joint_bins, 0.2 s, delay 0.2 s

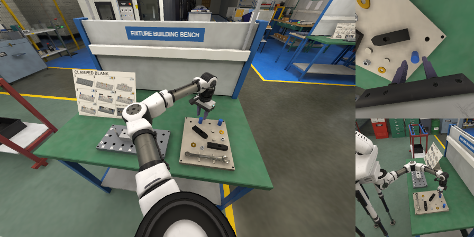R joints -39 92 84 90 -92 -96 169, 792 -59 62, 0 0 -100, 65 76 0, 39. Torso joints 633. Base. Head 8 44. Camera 251 11 548, 71 10 -70, 14 -99 0

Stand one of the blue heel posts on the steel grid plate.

127 126 129 129 130 129 91 90 128 128 128 128 128 128
